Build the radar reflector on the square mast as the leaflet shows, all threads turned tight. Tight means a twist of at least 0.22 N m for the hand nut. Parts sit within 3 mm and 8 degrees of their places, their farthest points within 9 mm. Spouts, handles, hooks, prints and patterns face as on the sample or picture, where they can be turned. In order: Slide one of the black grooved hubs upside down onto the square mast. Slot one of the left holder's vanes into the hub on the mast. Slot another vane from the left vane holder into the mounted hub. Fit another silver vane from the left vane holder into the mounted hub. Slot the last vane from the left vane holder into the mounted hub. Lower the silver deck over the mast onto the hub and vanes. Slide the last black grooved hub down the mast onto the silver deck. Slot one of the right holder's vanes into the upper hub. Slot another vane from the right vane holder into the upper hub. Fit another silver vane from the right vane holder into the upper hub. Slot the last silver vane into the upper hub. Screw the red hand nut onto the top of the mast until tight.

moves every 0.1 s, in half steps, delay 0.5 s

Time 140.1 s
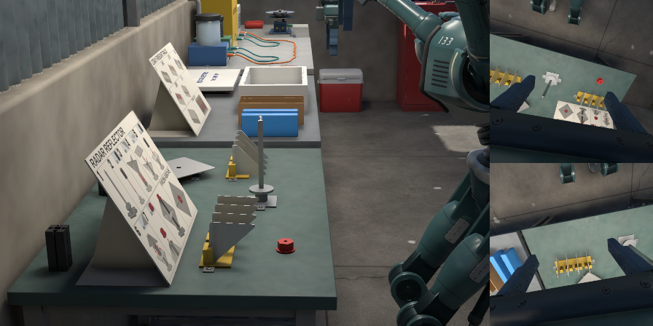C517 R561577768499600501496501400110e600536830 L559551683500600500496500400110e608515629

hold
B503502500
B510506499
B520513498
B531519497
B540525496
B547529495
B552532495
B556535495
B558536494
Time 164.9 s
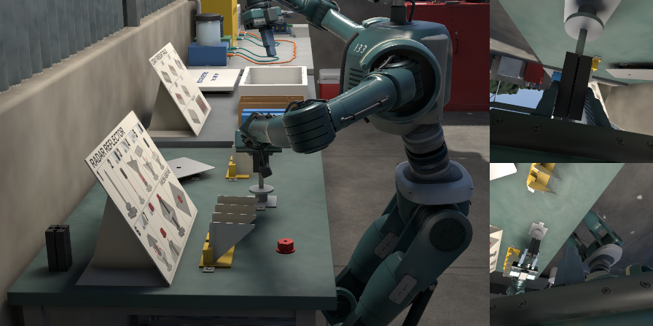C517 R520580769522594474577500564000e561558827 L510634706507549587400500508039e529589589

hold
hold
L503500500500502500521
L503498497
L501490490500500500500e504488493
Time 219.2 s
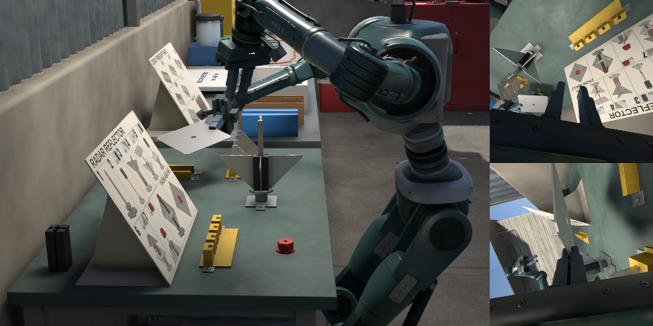C517 R480627758472517406504599516002e564594828 L495583645481594528418500442022e550559575

R569444431490500504500
R571446429492498503500
R572452428493496501500
R571462429494492503500
R567474434496488501500
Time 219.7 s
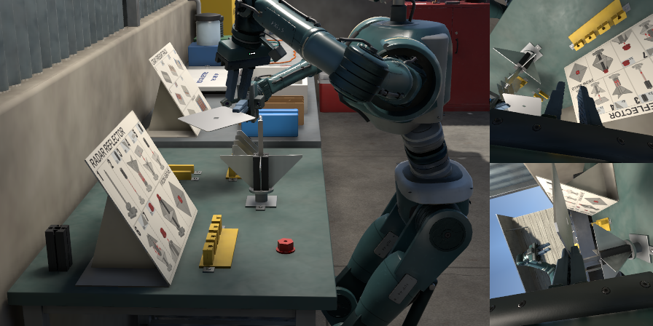C517 R497611740468507405502600506002e575589833 L495583645481594528418500442022e550559575

R555492445497488500500
R542504458497492500500
R525514475499496501500
R511514489
R501510499
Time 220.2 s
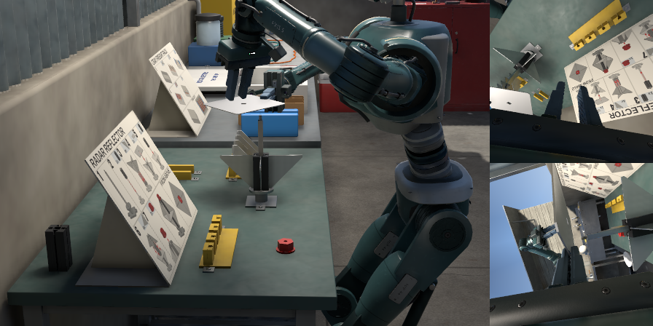C517 R515601722472501404500600501002e577589833 L495583645480594528418500442022e550559575

hold
R500500500
hold
hold
R500504500
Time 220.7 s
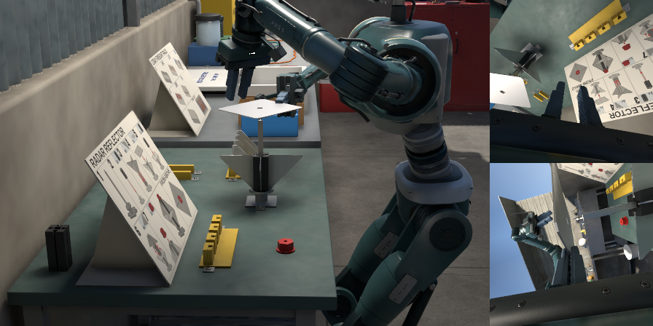C517 R521603716476500403500600500002e575592832 L495583645481594528418500442022e550559575

R500508500500498503500
R499508499
R499508499
R500510500
R500510500
R500510500
R500510500
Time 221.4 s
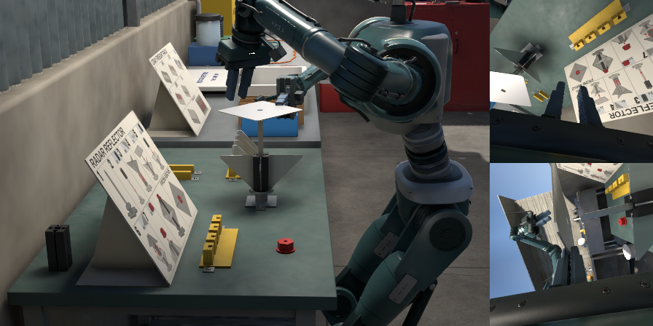C517 R521605716477500403499600501002e575593832 L495583645480594528418500442022e550559575

R499510501
R500510500
R500510500
R500510500
R500510500
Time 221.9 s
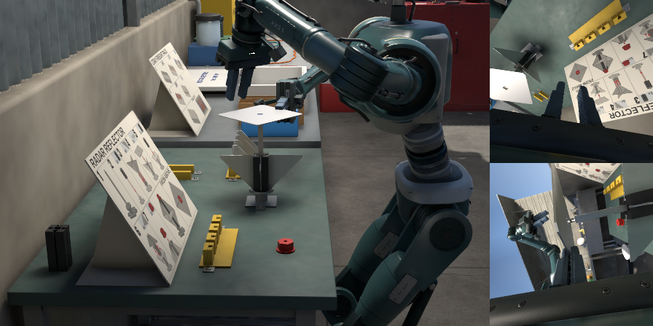C517 R521607716477500403499600501002e575594831 L495583645481594528418500442022e550559575

R500510500
R500510500
R500510500
R500508500
R500506500
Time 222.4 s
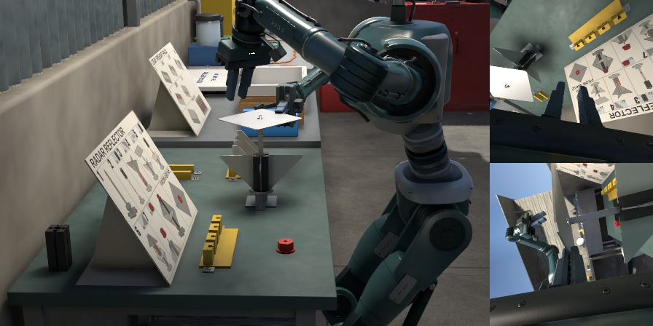C517 R521610716477500403499600501002e575596831 L495583645480594528418500442022e550559575

hold
hold
hold
R500510500
R500524500
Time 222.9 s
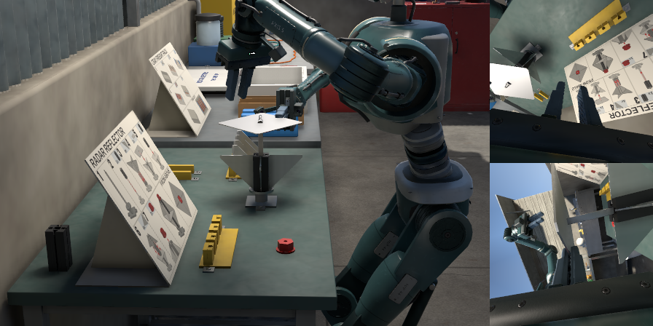C517 R521613716477500403499600501002e575597831 L495583645480594528418500442022e550559575

R500542500
R500554500
R500562500
R500560500
R500550500e496520490
R500538500
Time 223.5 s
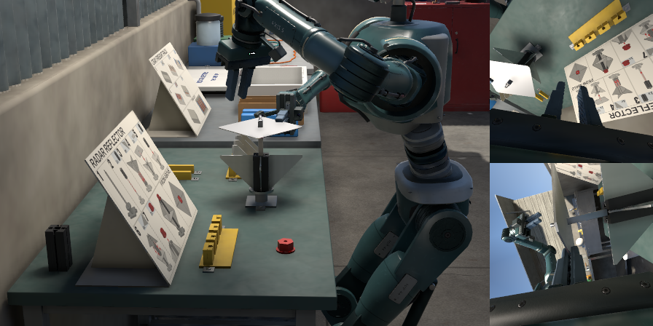C517 R521617716477500403499600500002e575600830 L495583645481594528418500442022e550559575

R500524500
R500516500
hold
hold
hold
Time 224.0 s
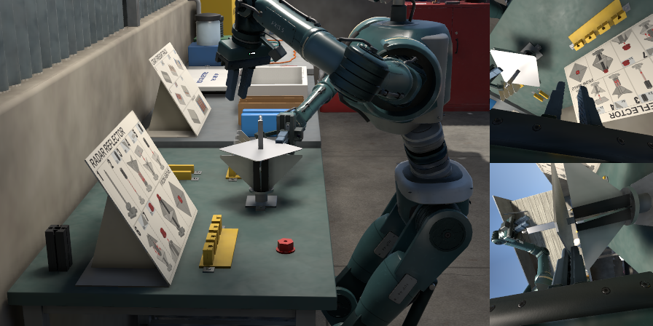C517 R521631716477500403499600500002e575606827 L495582645480594528418500442022e550559575

R500500500500500500515
R500500503
R501500513
R507500527
R511500542
R511498551500498500500
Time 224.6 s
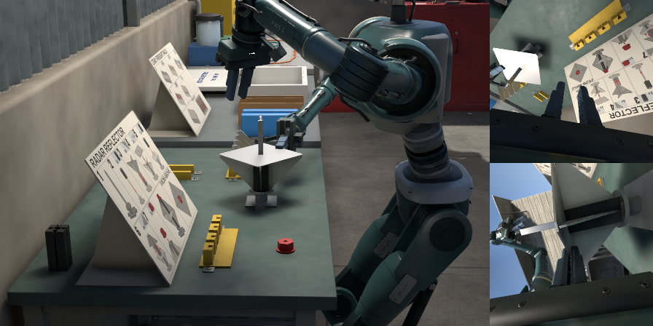C517 R521633716477500403499600500002e575607827 L495583645480594528418500442022e550559575

R504490552500496497500
R497478545499490493500
R487462535500482489500
R480446528501476484500
R480434528506470477500
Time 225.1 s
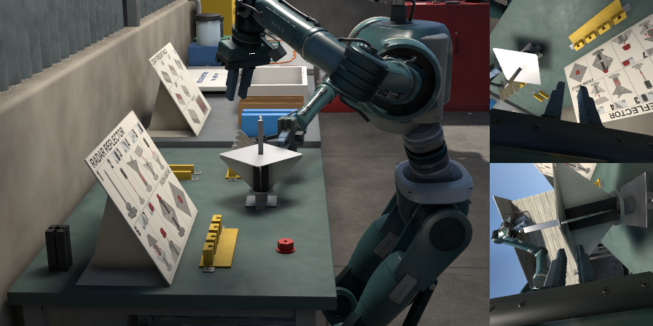C517 R523633723477500403499600500017e580602830 L495583645481594528418500442022e550559575

R484432530514466472500
R490436530521468470500
R494442528527472470500
R499452527533478470500
R500456525535482470500
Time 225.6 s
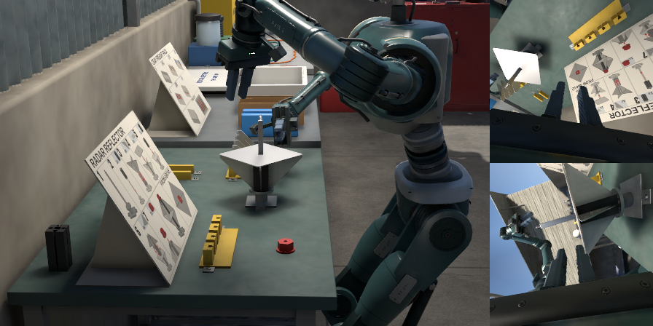C517 R521624733491503400508600502017e578593832 L495583645480594528418500442022e550559575

R503462525538486473500
R501464527540490477500
R503466528544494479500
R501466530545498480500
R500468531545504480500
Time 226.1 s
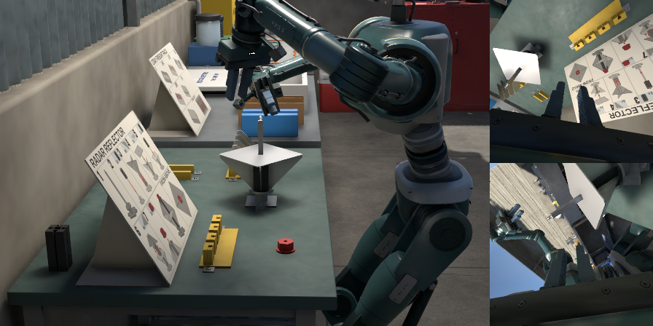C517 R519609741519525405530591529017e571586832 L495583645480594528418500442022e550559575

R500468534547508484500
R501466535548512486500e483460491
R500464537550514487500e484456493
R499464538550518490500 Le503494500
R499462541552522493500
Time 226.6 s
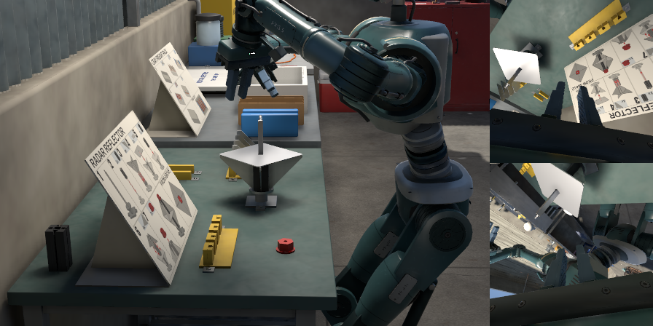C517 R519600748531553421544566562017e565578831 L495583645480594528418500442022e550559575

R501460541550526496500
R501460538545526497500
R501464533537524500500
R501470527530520499500
R501480518520514500500
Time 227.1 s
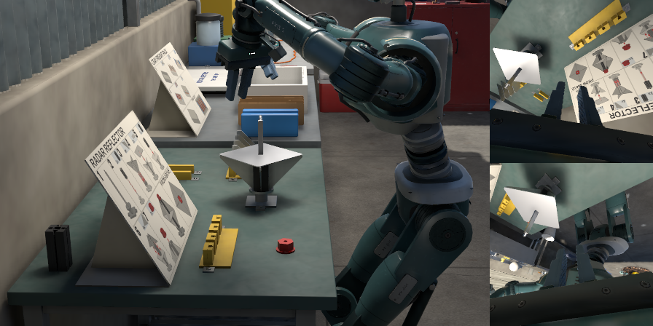C517 R519590758529579447559529575017e561568829 L495582645480594528418500442022e550558575

R500488511513508499500
hold
hold
hold
hold
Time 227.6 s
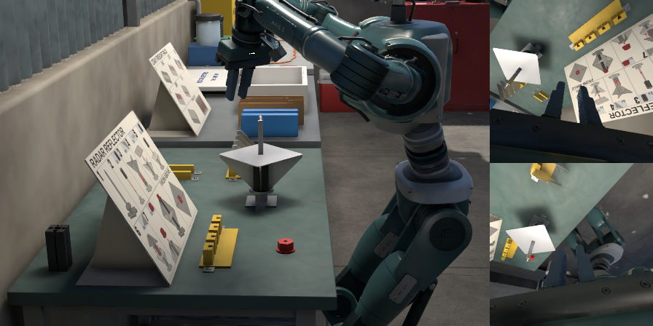C517 R519581767522593471575503567017e559561827 L495583645480594528418500442022e550558575

B499503500
B497506499
B495509499
R501498499501500501500 B494512499
B493515499
B492518498
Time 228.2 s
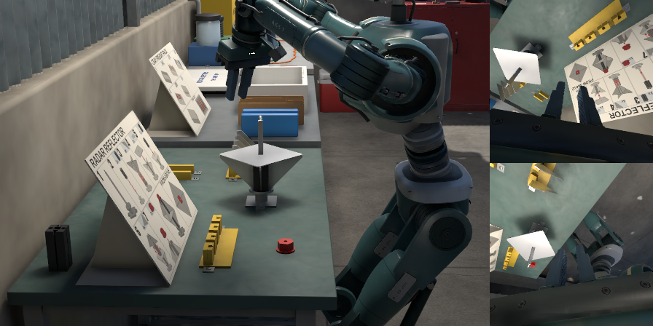C517 R519580768522594474576500565017e559560826 L495583645481594528418500442022e550558575

B490521498
B489524497
B488526497
B487528497
B485531497
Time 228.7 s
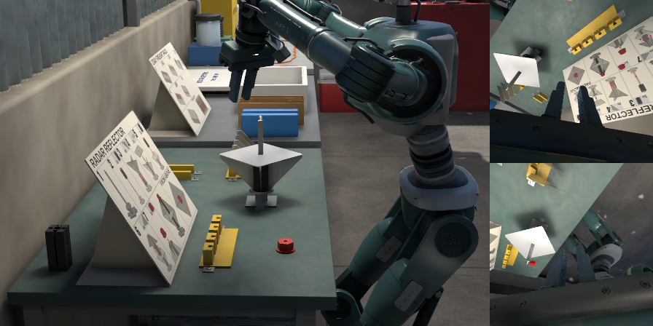C517 R522580761521594475576500565017e562560819 L498583638481594528418500443022e553558568

B484533497
B484535496
B483536496
B482537496
B482538496
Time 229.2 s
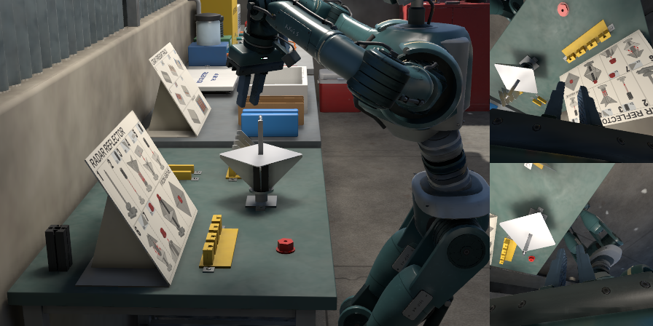C517 R528580747521594474577500564017e569560805 L502583625481594528417500444022e557558554

B481540496
B481541496
B481542496
B481541496
B480542495
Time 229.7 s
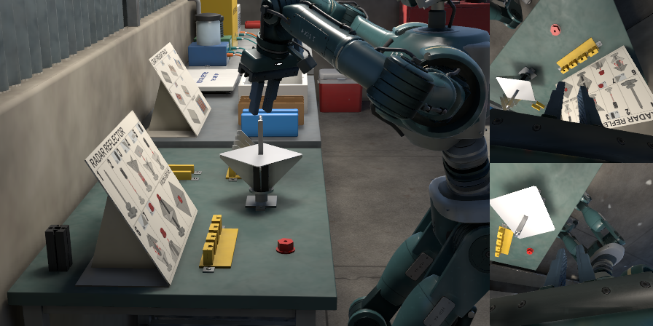C517 R537580729520594474578500563017e578560786 L509582606481594528417500445022e562558535

B480541495
B481541496
B481540496
B482539496
B482537496
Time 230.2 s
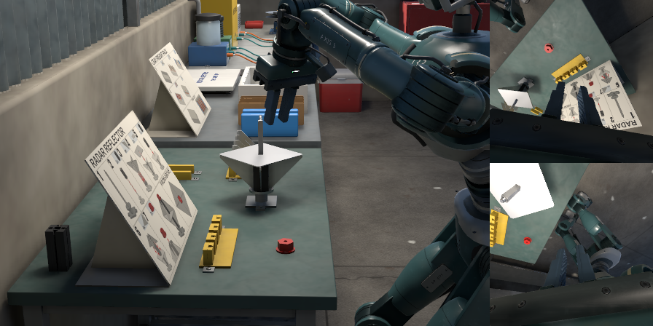C517 R545580707520594474579500561017e587560764 L516583585482594528416500446022e568558514

B483537496
B483536496
B484534497
B485531497
B487529497
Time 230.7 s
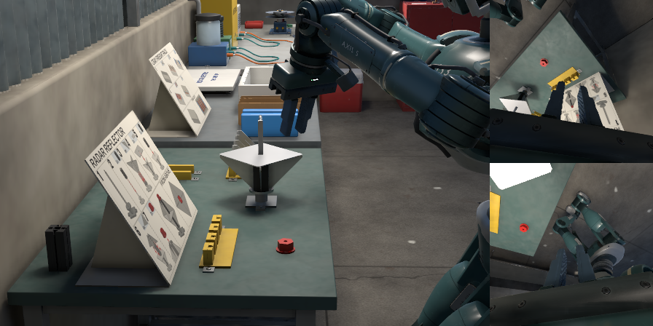C517 R553580687519594474580500560017e596560743 L522583565482594529415500447022e573558493

B488526497
B489524498
B490521498
B491519498
B492516498
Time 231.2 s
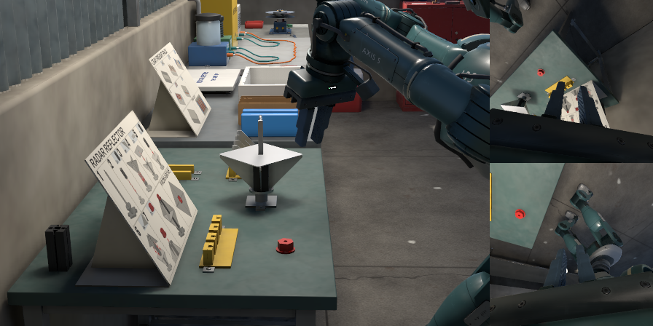C517 R560580670519594473581500559017e603560725 L527582549482594529414500449022e577558475

B494513499
B495509499
B497506499
hold
B500502499
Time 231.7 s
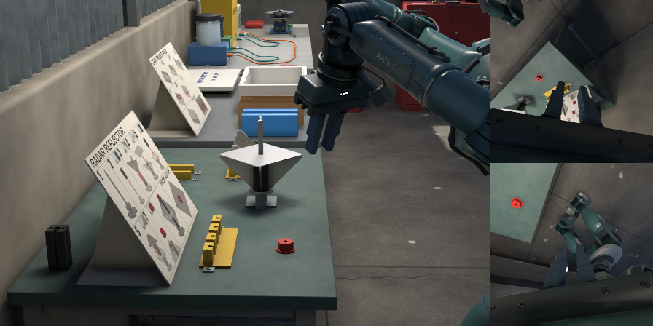C517 R564580659519594473581500559017e608560714 L530583538483594529414500449022e579558464

B500503498
B500505495
B500507493
B500510490
B500512488
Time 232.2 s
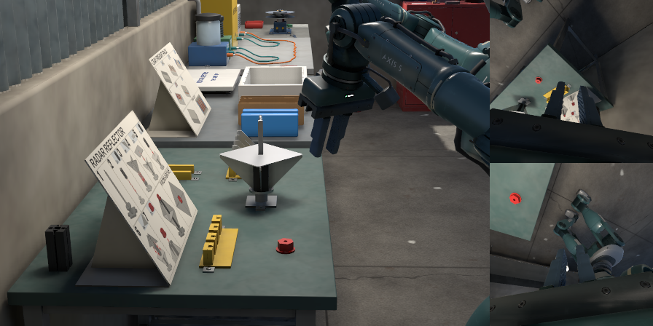C517 R565580656519594473581500558017e609560711 L531583535483594529414500449022e580558462

B501514485
B501517483
B501519481
B501521479
B501523476
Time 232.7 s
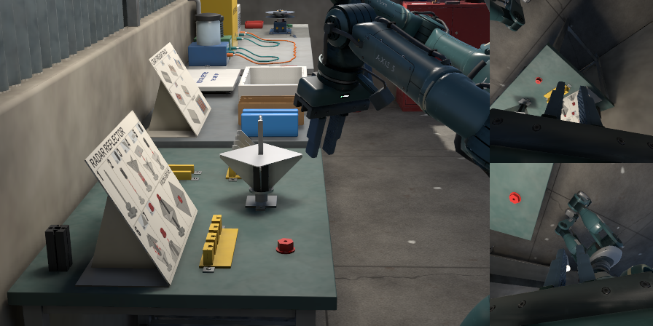C517 R566580654518594473583500556017e612560708 L529583534484594530412500452022e576558459

B501525474
B501527472
B501529470
B502531468
B502532467
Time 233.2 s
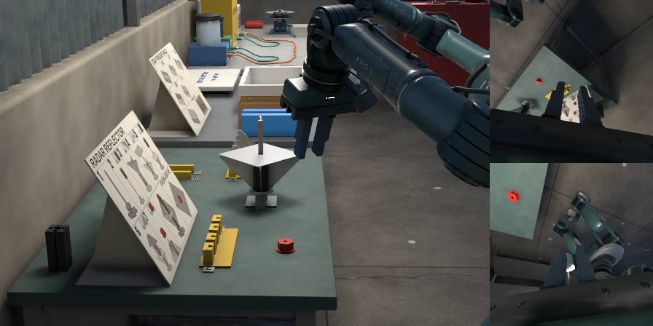C517 R569580649516594471587500550017e619560700 L523582533486594531409500458022e565558454

B502534465
B502535464
B502536463
B502538462
B502539460
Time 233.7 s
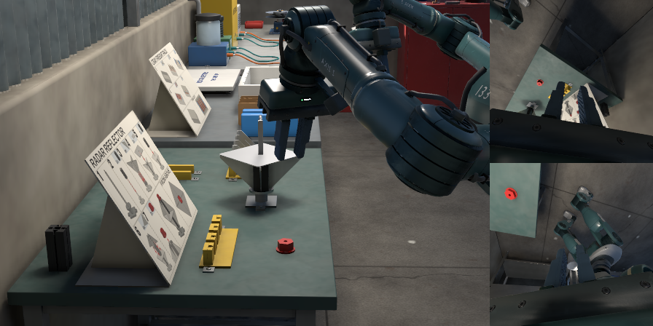C517 R573580642513594470592501540017e628560686 L515582531489594532405500469022e547558449

B503540459
B503540459
B503541458
B502541457
B502542457
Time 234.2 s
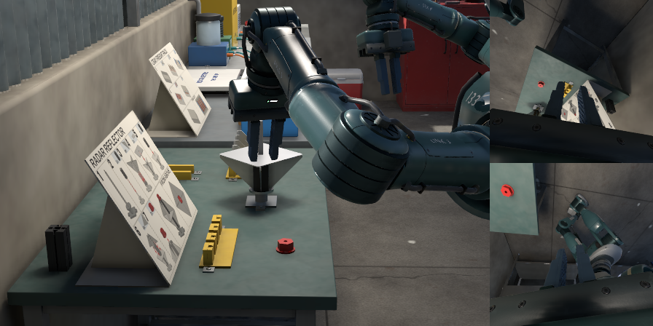C517 R578580631508594468596501527017e638560668 L504583530494594533402500482022e525558444

B502542457
B503542457
B503542457
B503542456
B503541457
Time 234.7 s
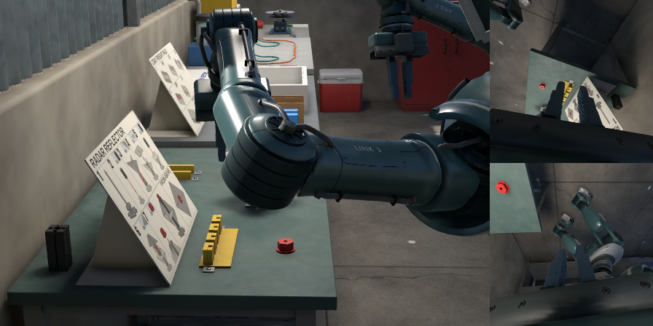C517 R580580620503594467599501512017e646560647 L492582530499594534400500497022e500558442

B503541458
B502541459
B502540459
B502539460
B502537461
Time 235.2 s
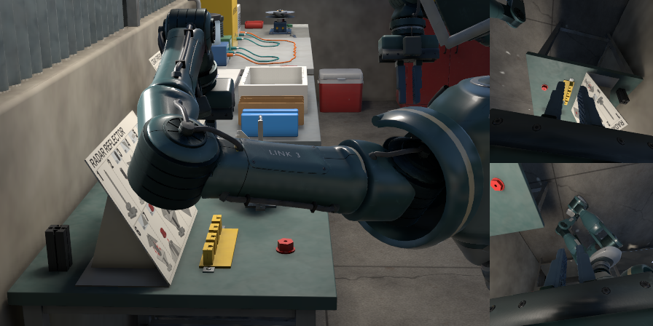C517 R581580607498594467600500496017e650560624 L480583533504594534401500513022e474558445

B502537462
B502535464
B502534465
B502532467
B502531468
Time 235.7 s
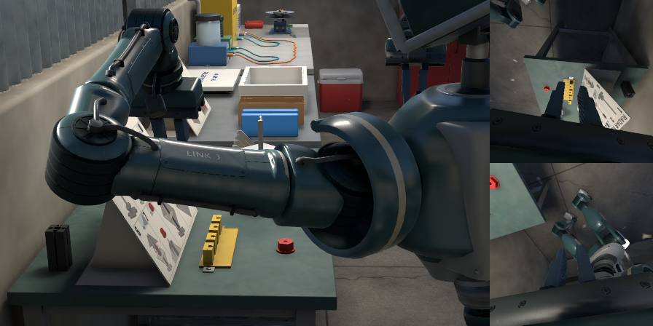C517 R580580596494594468598500482017e651560602 L470583537509594532404500527022e451558450

B502529470
B501527472
B501525474
B501523477
B501521478
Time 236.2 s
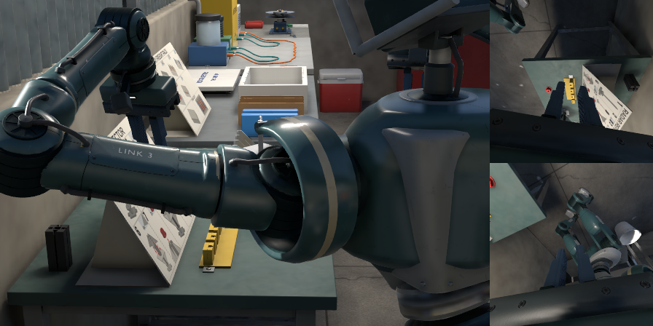C517 R578580586490594469595500470017e649560583 L461583542513594531408500539022e431558458

B501520480
B501517482
B501515485
B500512488
B500510490
